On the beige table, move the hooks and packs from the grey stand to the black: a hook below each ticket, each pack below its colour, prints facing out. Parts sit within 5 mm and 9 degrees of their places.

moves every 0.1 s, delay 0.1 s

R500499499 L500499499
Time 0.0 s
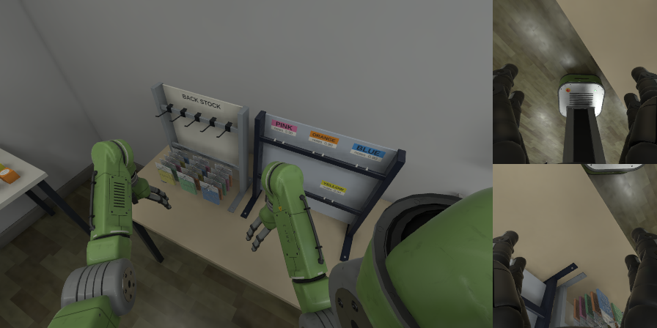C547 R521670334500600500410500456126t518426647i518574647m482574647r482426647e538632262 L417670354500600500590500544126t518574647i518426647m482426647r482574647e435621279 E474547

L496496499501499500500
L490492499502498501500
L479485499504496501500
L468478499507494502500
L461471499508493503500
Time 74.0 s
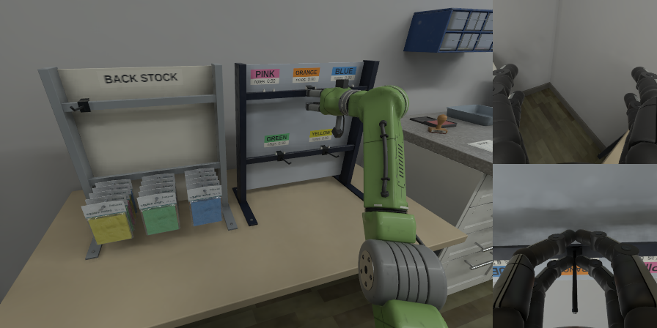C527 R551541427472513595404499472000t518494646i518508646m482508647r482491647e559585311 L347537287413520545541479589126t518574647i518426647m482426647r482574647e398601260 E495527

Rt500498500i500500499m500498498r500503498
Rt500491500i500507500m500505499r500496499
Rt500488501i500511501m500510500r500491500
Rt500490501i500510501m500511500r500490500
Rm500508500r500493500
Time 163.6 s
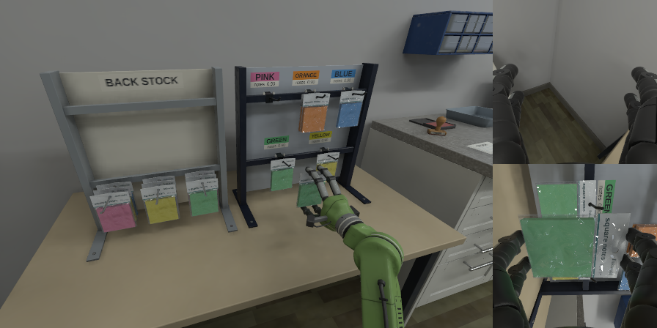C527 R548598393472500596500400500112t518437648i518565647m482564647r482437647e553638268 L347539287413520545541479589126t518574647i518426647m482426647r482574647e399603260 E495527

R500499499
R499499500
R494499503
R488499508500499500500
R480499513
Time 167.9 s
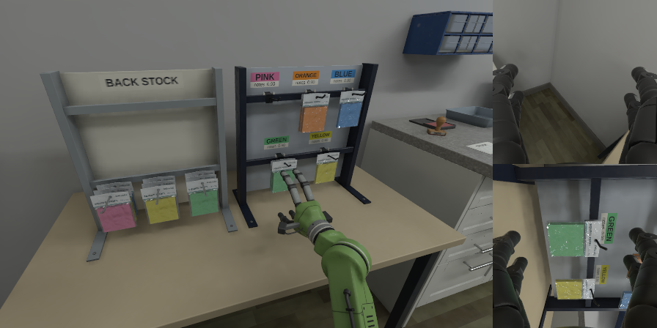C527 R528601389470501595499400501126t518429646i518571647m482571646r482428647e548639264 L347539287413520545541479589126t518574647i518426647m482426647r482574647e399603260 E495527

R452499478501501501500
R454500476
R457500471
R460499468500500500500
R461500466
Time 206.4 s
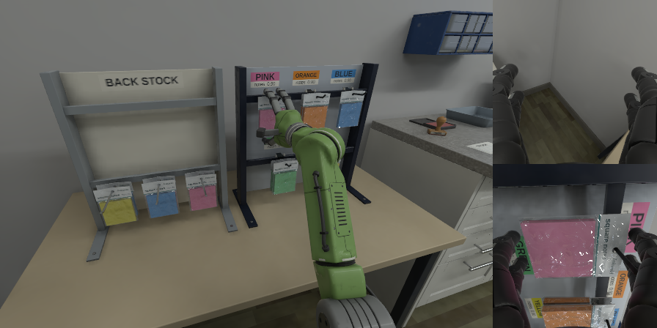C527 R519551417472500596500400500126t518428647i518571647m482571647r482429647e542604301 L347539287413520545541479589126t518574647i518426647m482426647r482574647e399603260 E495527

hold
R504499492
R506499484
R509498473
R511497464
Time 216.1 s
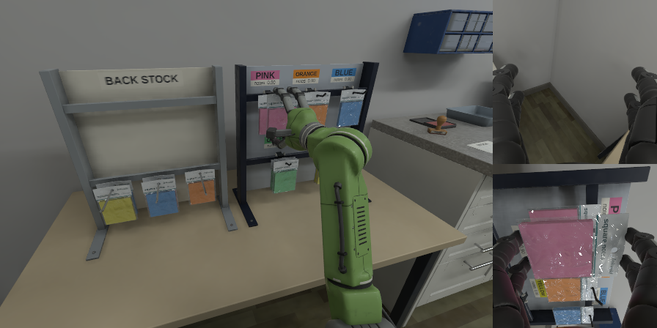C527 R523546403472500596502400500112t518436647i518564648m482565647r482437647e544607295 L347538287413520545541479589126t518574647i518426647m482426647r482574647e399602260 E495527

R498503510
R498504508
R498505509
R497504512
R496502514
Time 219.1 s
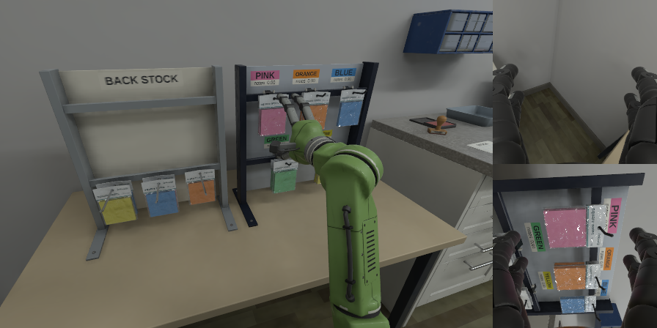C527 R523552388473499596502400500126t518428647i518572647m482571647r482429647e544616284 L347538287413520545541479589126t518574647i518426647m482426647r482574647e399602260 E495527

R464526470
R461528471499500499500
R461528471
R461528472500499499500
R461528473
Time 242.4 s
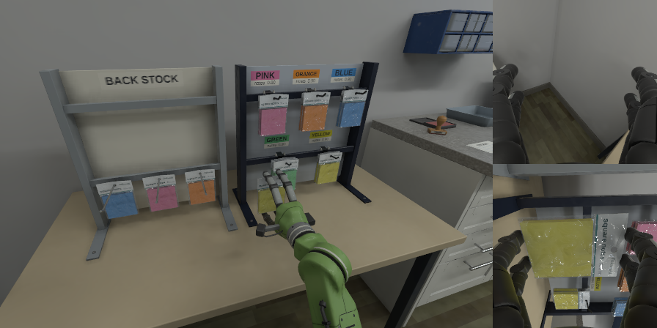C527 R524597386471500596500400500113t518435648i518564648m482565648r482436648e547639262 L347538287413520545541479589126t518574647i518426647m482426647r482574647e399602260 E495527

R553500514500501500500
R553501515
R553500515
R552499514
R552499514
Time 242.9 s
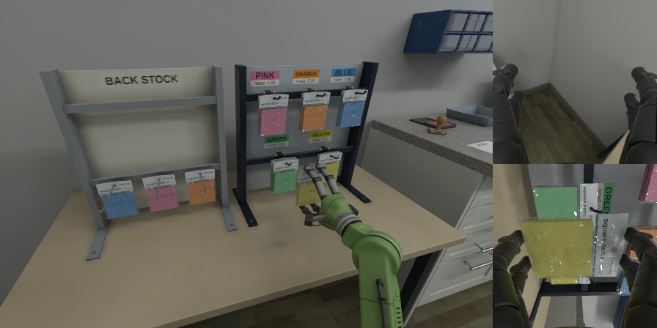C527 R553597394471500596500400500113t518435648i518564648m482565648r482436648e556637271 L347538287413520545541479589126t518574647i518426647m482426647r482574647e399602260 E495527

R553500515
R553500515
R550500513
R545500512
R534499509
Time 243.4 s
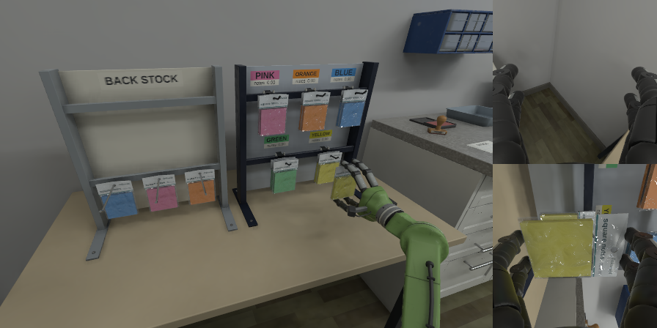C527 R580597402471500596500400500113t518435648i518564648m482565648r482436648e569632282 L347538287413520545541479589126t518574647i518426647m482426647r482574647e399602260 E495527

R522499505
R510499502
R503499500
R500499499
hold
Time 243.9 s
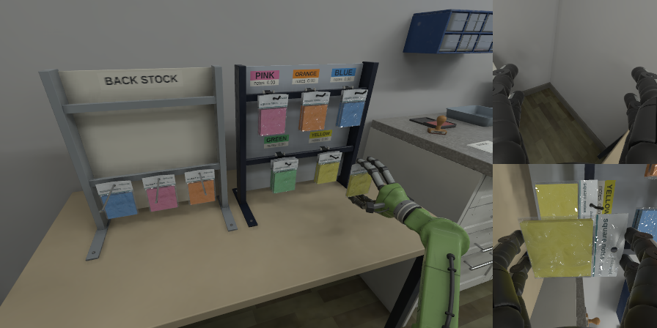C527 R589597405472500596500400500113t518435648i518564648m482565648r482436648e572630284 L347538287413520545541479589126t518574647i518426647m482426647r482574647e399602260 E495527

hold
Rt500511502i500484503m500483503r500517503
hold
R499499499
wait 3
R493500503
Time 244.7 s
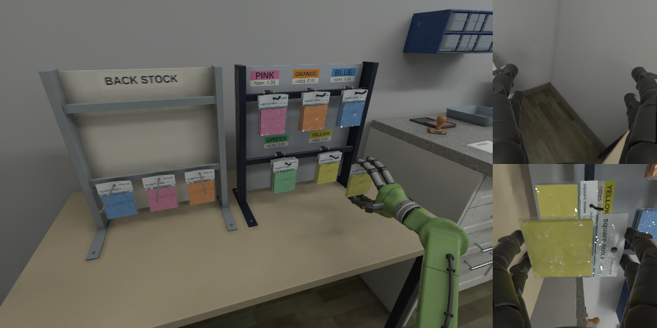C527 R588597405472500596500400500113t518435648i518564648m482565648r482436648e572630284 L347538287413520545541479589126t518574647i518426647m482426647r482574647e399602260 E495527

R486500508
R479499514499500501500
R475498517
R479498517
R486499516
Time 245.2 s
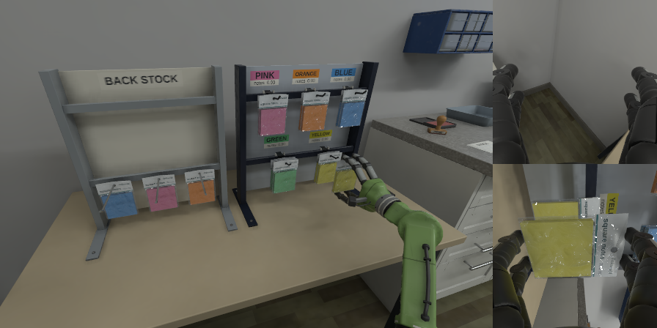C527 R578598413472501596501400501113t518435648i518564648m482565648r482436648e568629288 L347538287413520545541479589126t518574647i518426647m482426647r482574647e399602260 E495527

R492499516
R495500516
R496501513
R497503510
R497504509
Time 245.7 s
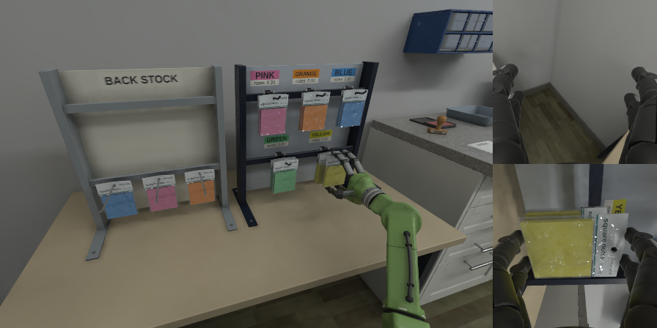C527 R575598420472501596501400501113t518436648i518564648m482565648r482436648e567626293 L347538287413520545541479589126t518574647i518426647m482426647r482574647e399602260 E495527

R497506509
R497503509
R498502508
R498501506
R499501504t500509502i500488502m500487502r500513502
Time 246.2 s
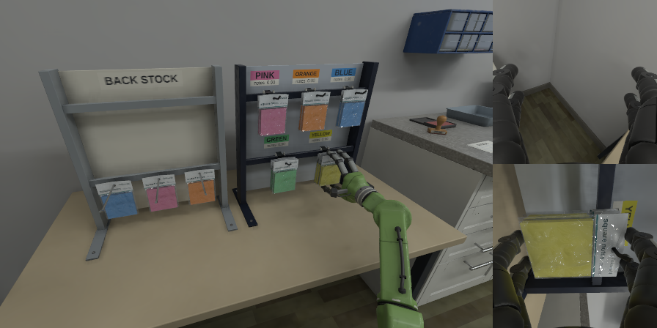C527 R573601426472501596501400501113t518435648i518564648m482565648r482436648e567624296 L347538287413520545541479589126t518574647i518426647m482426647r482574647e399602260 E495527

Rt500503501i500496501m500496501r500504501
R500499500500499500500t500499500i500501500m500501500r500499500
Rt500499500i500501500m500501500r500499500
Rt500498500i500502500m500502500r500498500
Rt500498500i500502501m500502501r500498501
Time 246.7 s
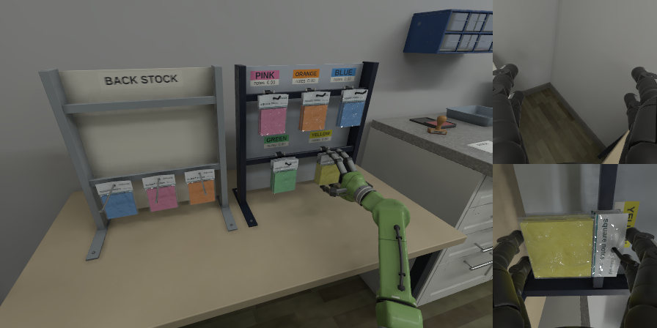C527 R573601427471501596501400501118t518433648i518567648m482568648r482433648e567624297 L347538287413520545541479589126t518574647i518426647m482426647r482574647e399602260 E495527

hold
R500500499t500497500i500501500m500501500r500499500
Rt500497499i500501499m500501499r500499499
Ri500502498m500502498r500498498
Rr500497498
Ri500502499m500502499
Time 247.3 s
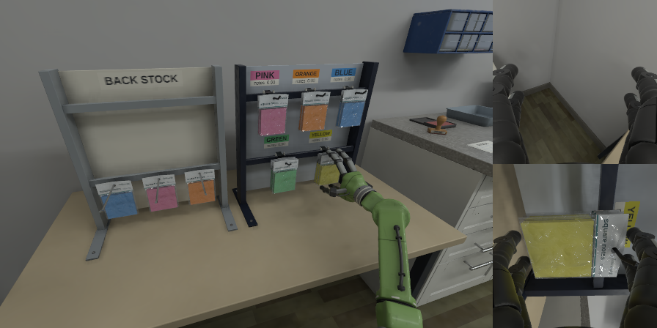C527 R573601427471501596501400501124t518429647i518569648m482569648r482431648e567624297 L347538287413520545541479589126t518574647i518426647m482426647r482574647e399602260 E495527

hold
R501499498
R502498492i500501500
R505498484
R509497472
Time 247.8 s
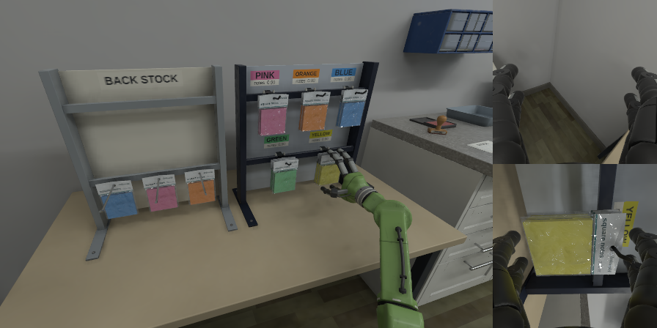C527 R574601423471501596501400501126t518429647i518572647m482571647r482429647e567626295 L347538287413520545541479589126t518574647i518426647m482426647r482574647e399602260 E495527

R510497462
R504498457
R494499456
R475500466
R458500477
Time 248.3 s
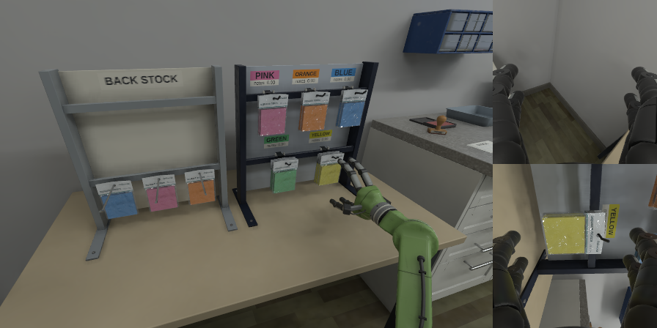C527 R573600404472501596501400501126t518429647i518572647m482571647r482429647e565633282 L347538287413520545541479589126t518574647i518426647m482426647r482574647e399602260 E495527

R449500482
R449500482501500500500
R450500482
R450500482
R449500482
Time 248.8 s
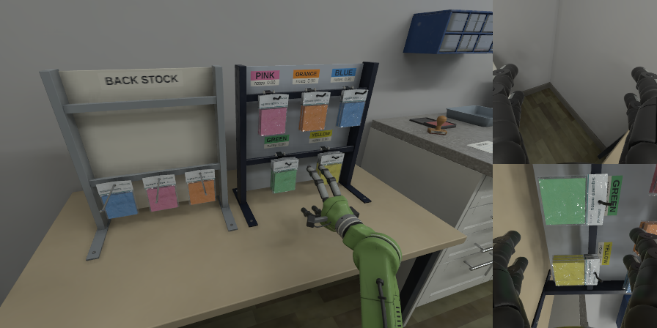C527 R544601393472500596500400501126t518429647i518572647m482571647r482429647e552639267 L347538287413520545541479589126t518574647i518426647m482426647r482574647e399602260 E495527

R449500483
R450500483
R451500482
R452501480
R453500478
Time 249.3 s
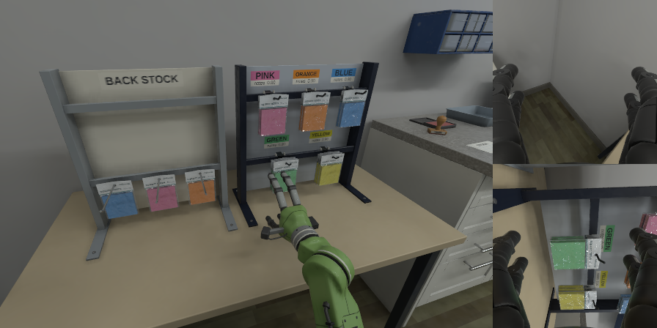C527 R518601385472500596500400501126t518429647i518572647m482571647r482429647e546640260 L347538287413520545541479589126t518574647i518426647m482426647r482574647e399602260 E495527

R455501473
R458500469e498498482
R460500466
R461500466
R461501471
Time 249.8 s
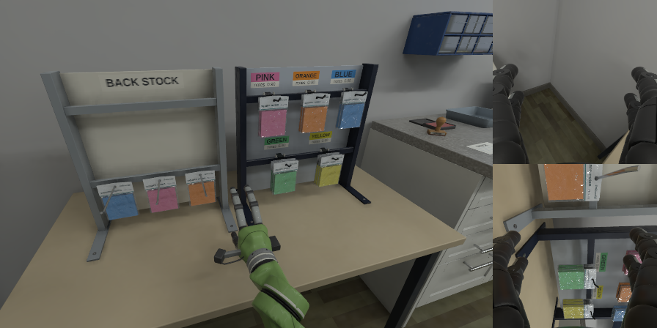C527 R492603367472500596500400501126t518429647i518572647m482571647r482429647e544641250 L347539287413520545541479589126t518574647i518426647m482426647r482574647e399603260 E495527

R462500477
R471500484
R481499491
R491499496
hold
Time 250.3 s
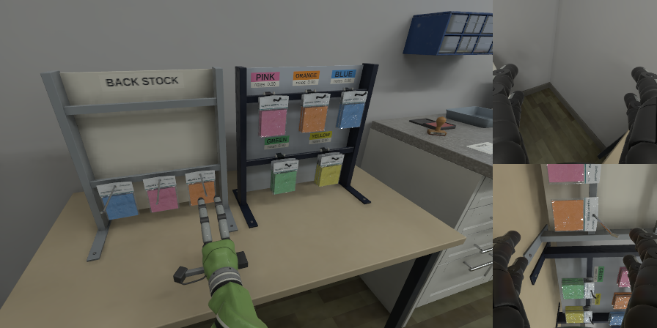C527 R478603360472500596501400500126t518429647i518572647m482571647r482429647e541642250 L348539287413520545541479589126t518574647i518426647m482426647r482574647e399603260 E495527

R501500499
hold
hold
R501499499
R502499499
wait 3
R499499505501500499500
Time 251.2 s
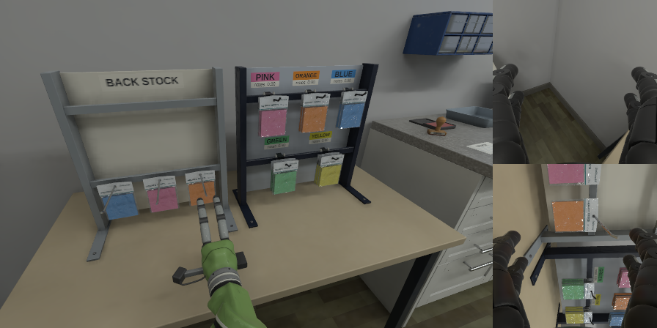C527 R478603360472500596500400501126t518429647i518572647m482571647r482429647e541642250 L348539287413520545541479589126t518574647i518426647m482426647r482574647e399603260 E495527

R497499513
R494500523
R491500532
R489499539
R488499544
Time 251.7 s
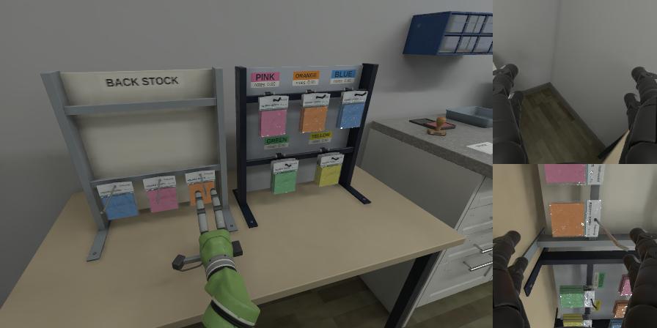C527 R475603372472500596499400500126t518429647i518572647m482571647r482429647e534639261 L348539287413520545541479589126t518574647i518426647m482426647r482574647e399603260 E495527

R488499545
R488499543
R490499537
R492499530
R494499522
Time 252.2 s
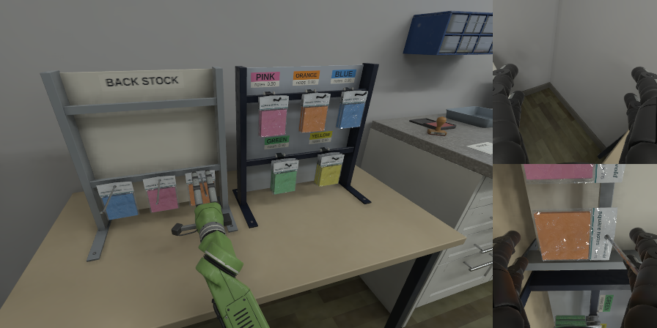C527 R468603395472500596499400500126t518429647i518572647m482571647r482429647e525633277 L348539287413520545541479589126t518574647i518426647m482426647r482574647e399603260 E495527

R496499515
R498499507
hold
R501499499
Rt500503500i500498500m500497500r500503500
R501499500t500505500i500492500m500495500r500505500
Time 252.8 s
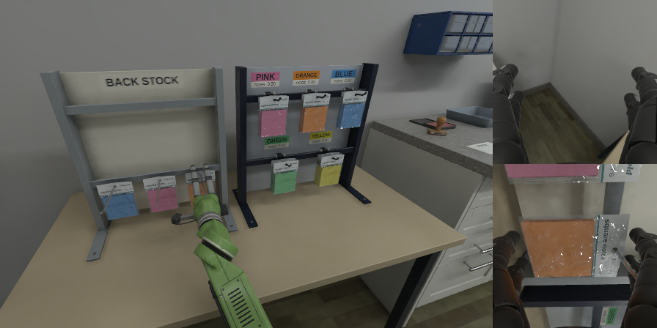C527 R466603401472500596499400500126t518429647i518572647m482571647r482429647e523631280 L348539287413520545541479589126t518574647i518426647m482426647r482574647e399603260 E495527

Ri500496500r500505500
Rt500503500i500496500m500496500r500505500
Rt500502500i500502500m500501500r500504500
Rt500503500m500501500r500500499
Rt500501500i500495501m500494501r500504501
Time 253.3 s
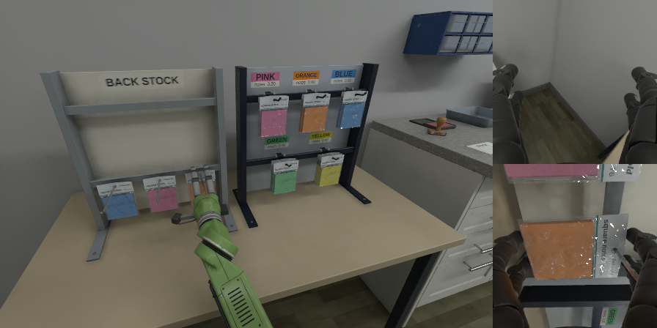C527 R466603401472500596499400500117t518435647i518568647m482568646r482436646e523631280 L348539287413520545541479589126t518574647i518426647m482426647r482574647e399603260 E495527

Rt500506502i500486503m500485503r500513503
Rt500512503i500478503m500477503r500521503
Rt500513503r500522503
hold
hold
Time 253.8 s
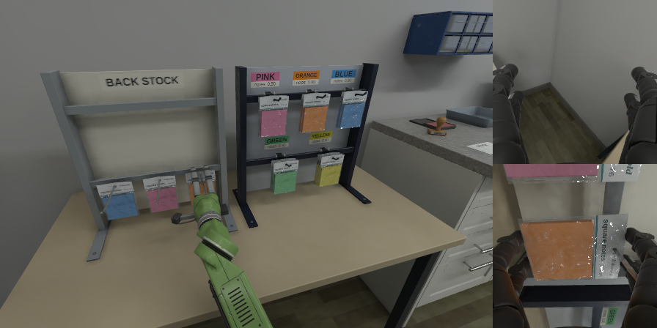C527 R466602401472500596499400500112t518436648i518564647m482564647r482437647e523631280 L348539287413520545541479589126t518574647i518426647m482426647r482574647e399603260 E495527

R502498496
R503497491
R506496481
R509496471
R511496465
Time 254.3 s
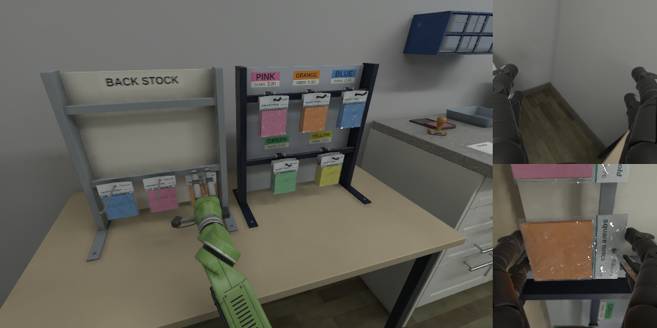C527 R468602395471500596499400500112t518435648i518564647m482564647r482437647e525632277 L348539287413520545541479589126t518574647i518426647m482426647r482574647e400603260 E495527

R512496464
R512496463
R512496463
R511495466
R510494469
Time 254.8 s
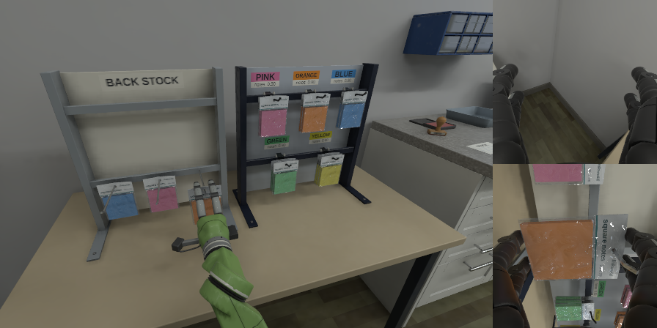C527 R474600374471500596499400500112t518435648i518564647m482564647r482437647e533639261 L348539287413520545541479589126t518574647i518426647m482426647r482574647e399603260 E495527

R510492469
R513489470
R525485482
R538478496
R545475508500499500500
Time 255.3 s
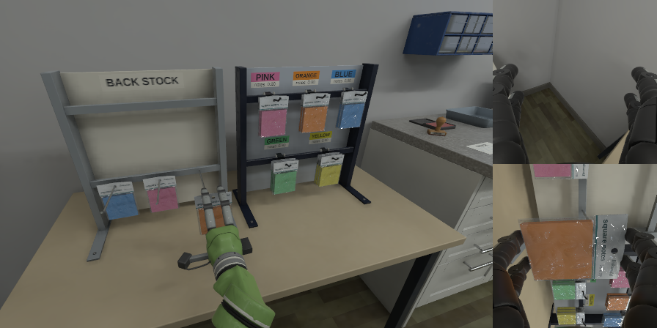C527 R485593363471500596499400500112t518435648i518564647m482564647r482437647e540639253 L348539287413520545541479589126t518574647i518426647m482426647r482574647e399603260 E495527

R546474516
R546474519
R546474519
R546474519
R546474520
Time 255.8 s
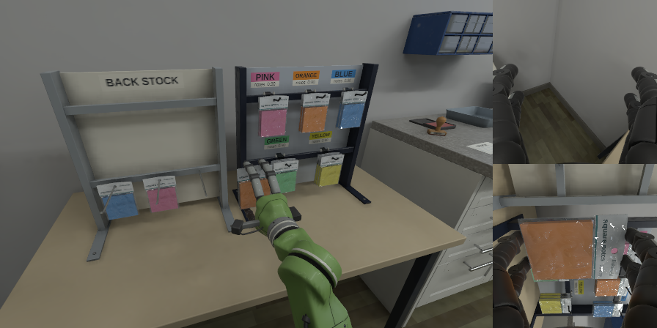C527 R510579373470500595499400500112t518435648i518564647m482564647r482437647e543633259 L347539287413520545541479589126t518574647i518426647m482426647r482574647e399603260 E495527

R545474520
R545475519e511489530
R546475519
R546474520
R546473519
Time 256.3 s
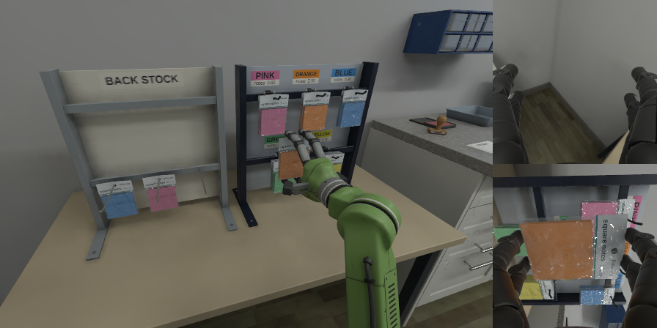C527 R535565384470500595499400500112t518435648i518564647m482564647r482437647e550623275 L347538287413520545541479589126t518574647i518426647m482426647r482574647e399602260 E495527

R546475518
R546475519
R545475519
R543476518
R539478516
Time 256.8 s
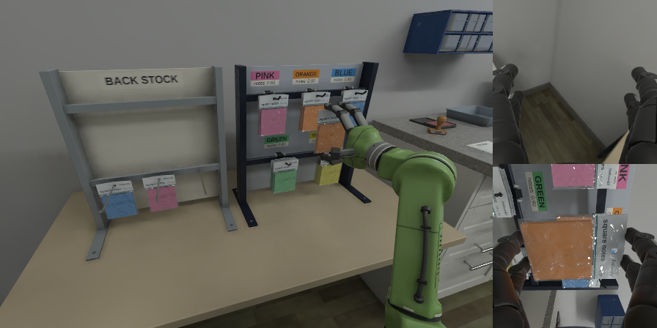C527 R557553394470500595499400500112t518435648i518564647m482564647r482437647e560613285 L347538287413520545541479589126t518574647i518426647m482426647r482574647e399602260 E495527

R530483512
R519489507
R509495503
hold
R500499499
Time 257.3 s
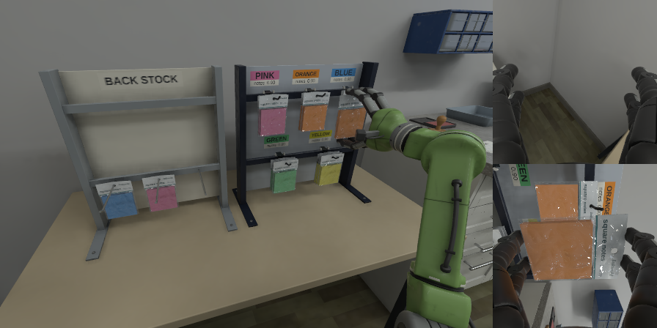C527 R568546399470500595499400500112t518435648i518564647m482564647r482437647e568604292 L347538287413520545541479589126t518574647i518426647m482426647r482574647e399602260 E495527

hold
hold
hold
R500500499
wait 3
R493499503500499501500
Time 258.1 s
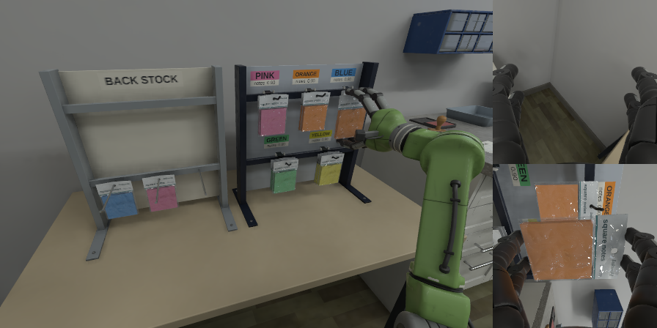C527 R568546399470500596499400500112t518435648i518564647m482564647r482437647e568604292 L347538287413520545541479589126t518574647i518426647m482426647r482574647e399602260 E495527

R486499508
R478499514500498501500
R473499517499498501500
R478499517499499501500
R487499516
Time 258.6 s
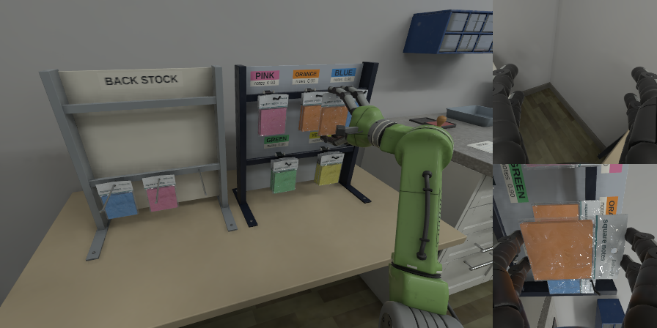C527 R557546407468501595501400501112t518435648i518564647m482564647r482437647e563602296 L347538287413520545541479589126t518574647i518426647m482426647r482574647e399602260 E495527

R493499515
R495500515
R496501513
R497503510
R497505509
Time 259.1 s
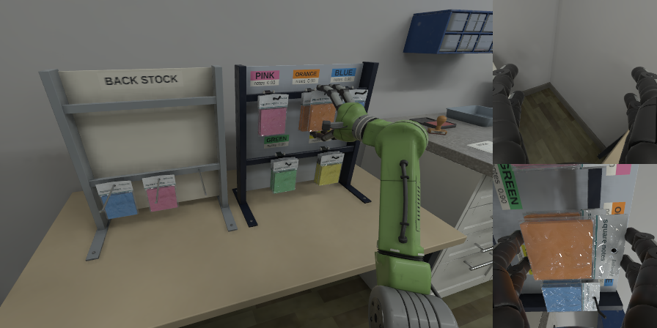C527 R554547415468501595501400501112t518435648i518564647m482564647r482437647e562599301 L347538287413520545541479589126t518574647i518426647m482426647r482574647e399602260 E495527

R497505509
R498504509
R498501508
R499501506
R499501504t500509501i500486502m500485502r500516502
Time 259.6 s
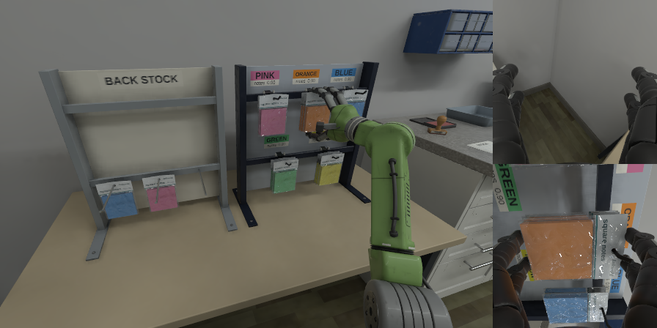C527 R552549420468501595501400501112t518435648i518564647m482564647r482437647e561598303 L347538287413520545541479589126t518574647i518426647m482426647r482574647e399602260 E495527

Rt500503500i500495501m500495501r500505501
Rt500499500i500501500m500501500r500499500
Ri500501500m500501500r500499500
Rt500499500i500502500m500502500r500499500
Rt500498500i500502500r500498500
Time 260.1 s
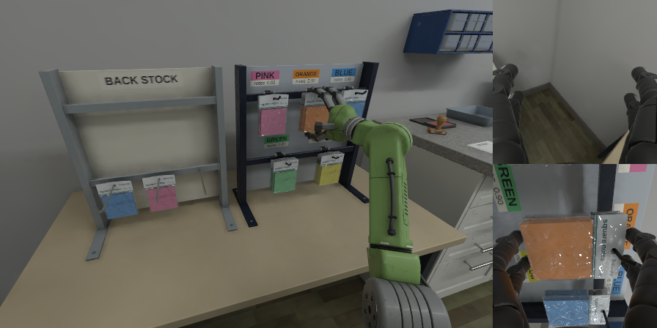C527 R552550421468501595501400501117t518433647i518566647m482567647r482434647e561598303 L347538287413520545541479589126t518574647i518426647m482426647r482574647e399602260 E495527

Rt500495500i500504500m500504500r500495500
Rr500495500
Ri500503500m500503500
hold
hold
Rt500500499
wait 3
R503499491
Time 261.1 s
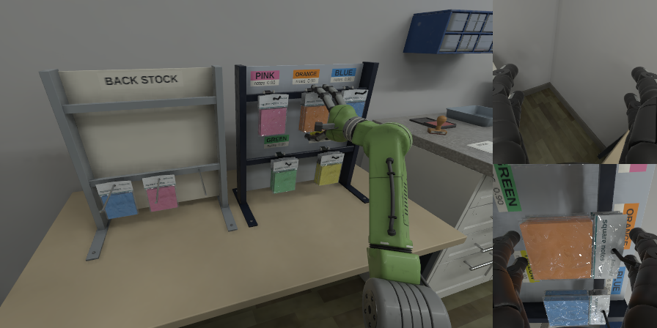C527 R552550421468501595501400501126t518428646i518571647m482571646r482429646e561598303 L347538287413520545541479589126t518574647i518426647m482426647r482574647e399602260 E495527

R506498482
R509497470
R511498461
R505502455
R495507453
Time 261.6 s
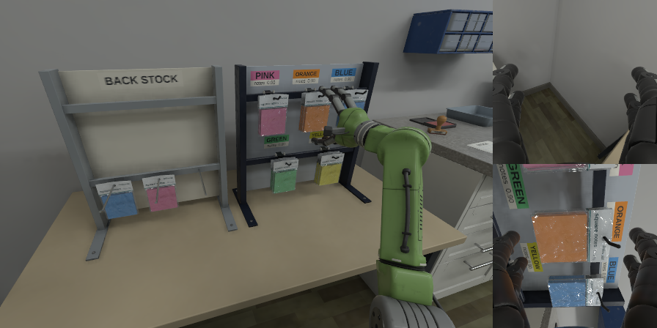C527 R556549407468500595502400501126t518428646i518571647m482571646r482429647e562605294 L347538287413520545541479589126t518574647i518426647m482426647r482574647e399602260 E495527

R478514461
R462519471500500500500
R455522476
R454523476500500499500
R455522476
